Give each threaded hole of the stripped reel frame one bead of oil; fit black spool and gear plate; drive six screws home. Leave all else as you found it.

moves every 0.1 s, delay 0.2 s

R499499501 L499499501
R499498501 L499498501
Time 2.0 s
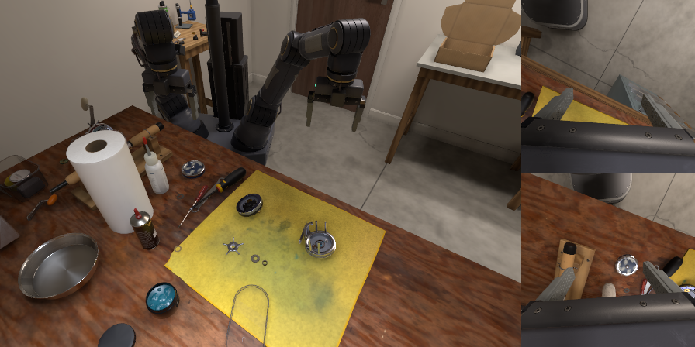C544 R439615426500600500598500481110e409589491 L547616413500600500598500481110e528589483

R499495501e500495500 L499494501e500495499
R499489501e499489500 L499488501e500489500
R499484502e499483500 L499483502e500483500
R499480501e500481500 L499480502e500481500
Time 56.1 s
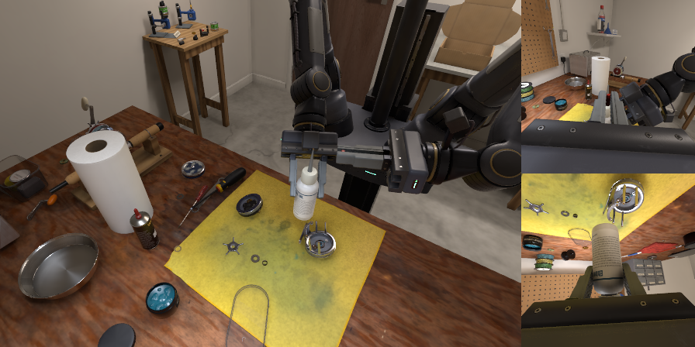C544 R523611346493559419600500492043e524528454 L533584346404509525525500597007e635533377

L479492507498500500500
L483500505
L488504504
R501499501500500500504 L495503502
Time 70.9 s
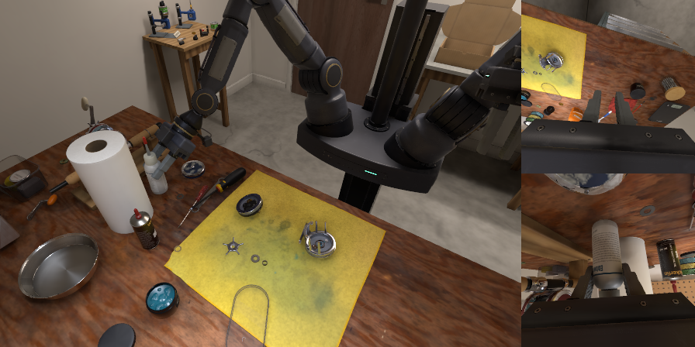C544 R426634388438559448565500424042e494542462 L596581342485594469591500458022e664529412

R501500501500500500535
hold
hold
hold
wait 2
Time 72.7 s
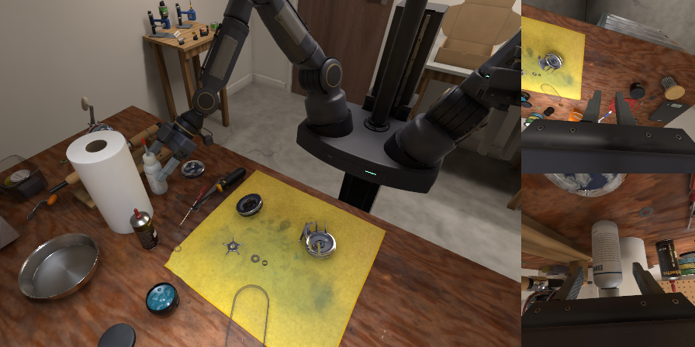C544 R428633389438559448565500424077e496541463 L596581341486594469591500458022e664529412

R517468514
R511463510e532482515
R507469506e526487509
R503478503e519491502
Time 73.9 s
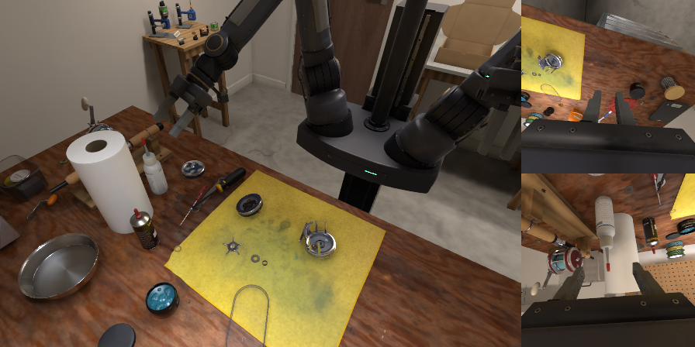C544 R440604398439559447565500424077e528525467 L596581341486594469591500458022e664529411

R502481504e517499493
R500493502e506500497
Re500501500
hold
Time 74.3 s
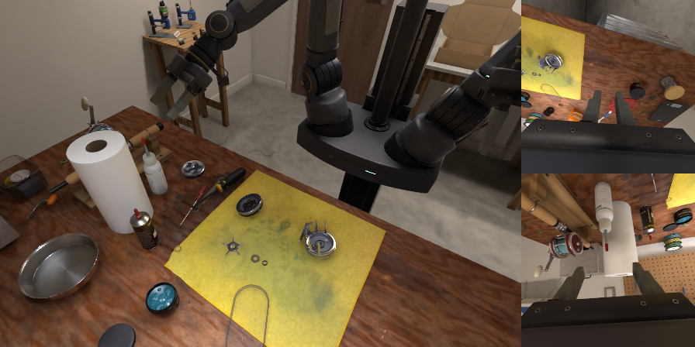C544 R441593399438559448565500424077e540523461 L597581341486594469591500458022e664529411

hold
hold
R502500500500500499500
R505503498500498498500
R509507494499497496500e494499505
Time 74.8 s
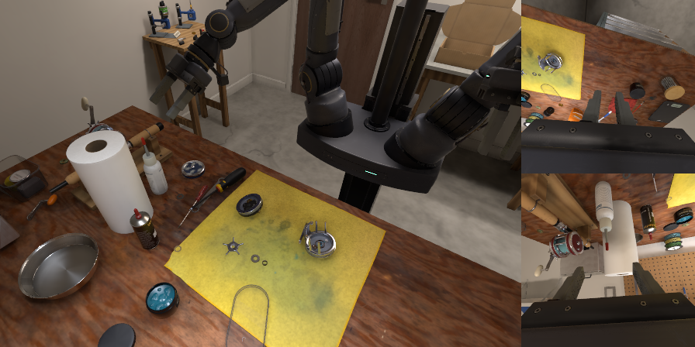C544 R440593399438559448565500424077e540524461 L597581341485594469591500458022e664529411

R513510491499495493500e491499506
R517512488499494491500e490500506
R522514486499493490500e489501508
R527515485500491488500e487501510
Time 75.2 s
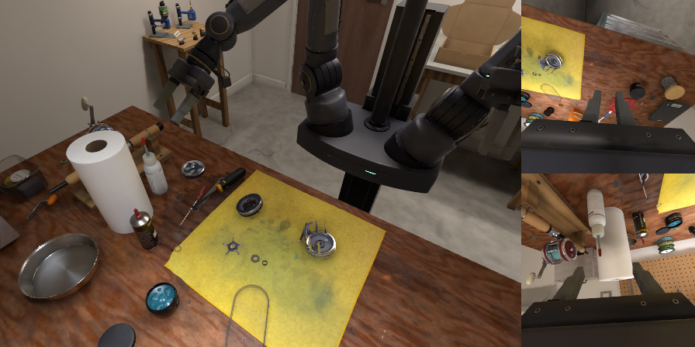C544 R444596396445562445568495427077e538523462 L596581341485594469591500458022e664529411

R531513486500490486500e486501511
R535511487500490485500e486501513
R539509489501490485500e486502516
R539505493503490486500e487502518
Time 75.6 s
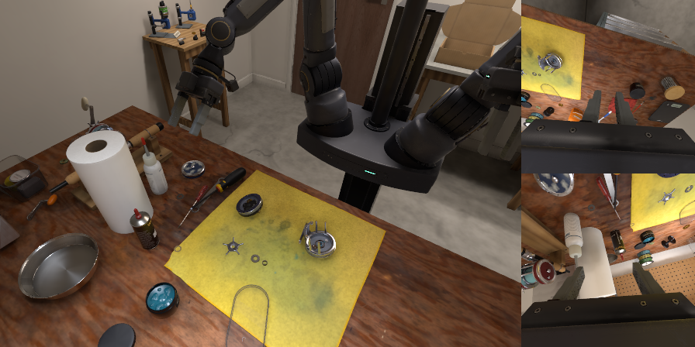C544 R455602389464570439575482436077e532524466 L596581341485594469591500458022e664529411

R539501498504490486500e488502519
R538497503505491487500e489503521
R536494507506492489500e491503523
R532490512507493492500e493503523
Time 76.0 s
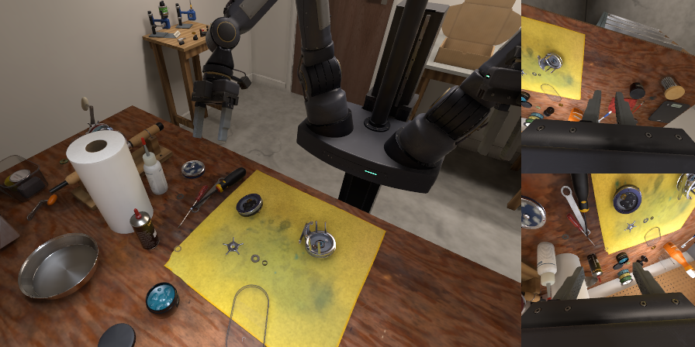C544 R471605386489578438578468446077e527525473 L596581341485594469591500458022e664529411

R527488516508495494500e496503522
R522486519509497497500e498503522
R517484521510498500500
R512482523510500502500
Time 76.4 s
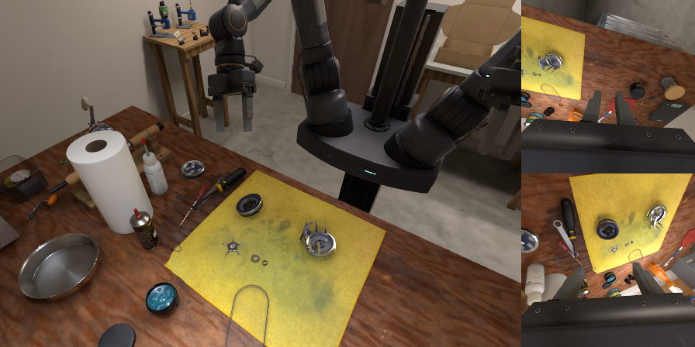C544 R485602390505584446579463450077e524526483 L596581341485594469591500458022e664529411

R508482524509502504500
R504482524509504506500e506503519
R502482523508505507500e509502515
R499482522507506508500e509501513
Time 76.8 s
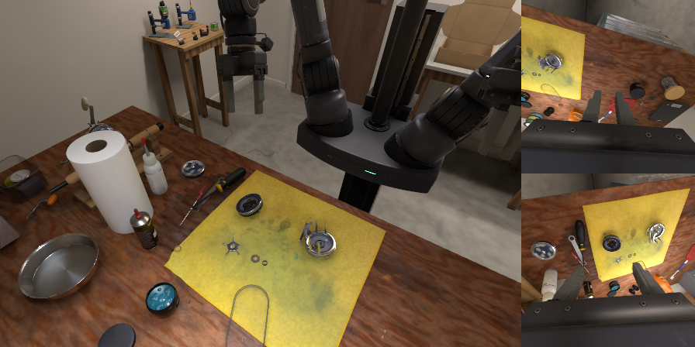C544 R490594400502591459579473445077e524527493 L597581341486594469591500458022e664529411

R499482519506505509500e508501512
R498484517505506508500e507501509
R497485515504506507500e507501507
R498487512503505506500
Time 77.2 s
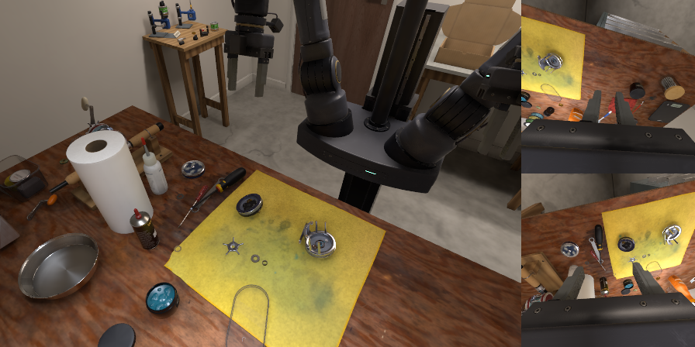C544 R490587409488594469577489437077e528528499 L597581341485594469591500458022e664529411

R499491509502504505500
R499495506
R500497503501500501500
hold
